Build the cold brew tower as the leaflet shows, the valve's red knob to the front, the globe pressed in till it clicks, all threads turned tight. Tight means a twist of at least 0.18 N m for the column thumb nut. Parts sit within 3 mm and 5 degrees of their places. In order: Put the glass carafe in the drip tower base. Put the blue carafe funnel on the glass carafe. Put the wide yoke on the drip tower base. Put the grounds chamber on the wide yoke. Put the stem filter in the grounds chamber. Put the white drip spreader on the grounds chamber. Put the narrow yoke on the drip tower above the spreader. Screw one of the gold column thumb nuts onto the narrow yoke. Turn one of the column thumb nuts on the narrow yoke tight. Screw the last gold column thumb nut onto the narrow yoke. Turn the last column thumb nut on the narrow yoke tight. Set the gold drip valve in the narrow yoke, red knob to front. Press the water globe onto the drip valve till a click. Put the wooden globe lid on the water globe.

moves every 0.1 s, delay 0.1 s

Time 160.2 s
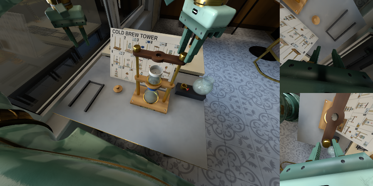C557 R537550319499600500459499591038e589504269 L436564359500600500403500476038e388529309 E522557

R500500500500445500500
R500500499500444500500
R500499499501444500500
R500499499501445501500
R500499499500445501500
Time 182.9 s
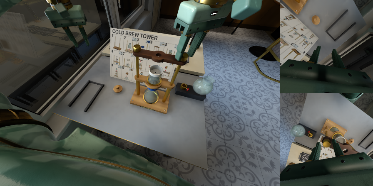C557 R537550319500600500418500443038e588500268 L436564358500600500403500476038e388529309 E522557

R499499499500445501500
R500500499501444500500
R500500499501444500500
R500499499500445500500
R500499500500445500500
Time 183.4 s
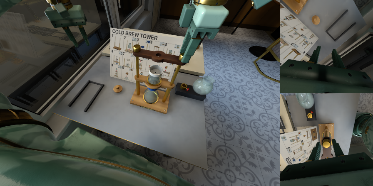C557 R537550319500600501507501400038e588499267 L436564358500600500403500476038e388529309 E522557

R500500500500445500500
R500500499500444500500
R500499499500444500500
R500499499500445500500
R500499500500446500500
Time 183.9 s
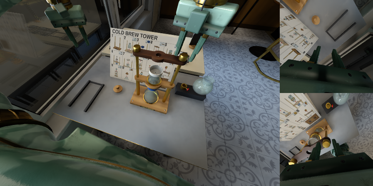C557 R537550319500600501589501455038e588499267 L436564358500600500403500476038e388529309 E522557

R500499500500463500500
R500499499500485500500
R500500499
R500500499500500500462
hold
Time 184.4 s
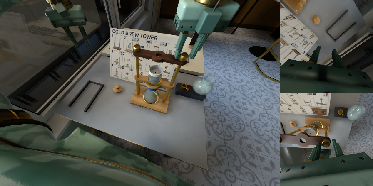C557 R537550319500600501600500497038e587499267 L436564358500600500403500476038e388529309 E522557

hold
hold
R501499500500502500500
R501499500500519500500
R501499500500540500500
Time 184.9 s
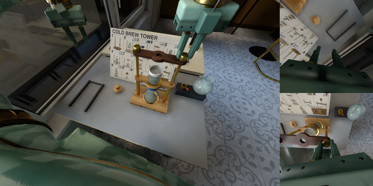C557 R537550319500600500599501486025e587499267 L436564358500600500403500476038e388529309 E522557

R501499500500552500500
R501499500500555500500
R501499500500556499500
R501499500500556499500
R501499500500555499500
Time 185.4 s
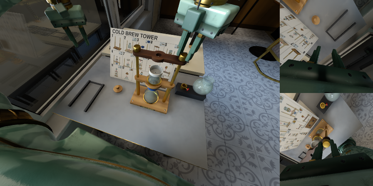C557 R536550319499600500543501410025e588499267 L436564358500600500403500476038e388529309 E522557

R501499500500555500500
R501499500500556500500
R501499500500556499500
R501499500500556499500
R501499499500556500500
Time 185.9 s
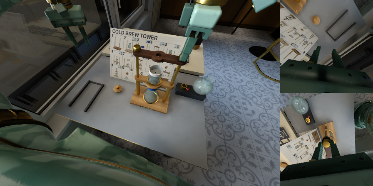C557 R536550319500600501445500416025e588500267 L436564358500600500403500476038e388529309 E522557

R501499499500555500500
R501499499499555500500
R501499500499556500500e500504503
R501499500499555500500
R501499500500547500500
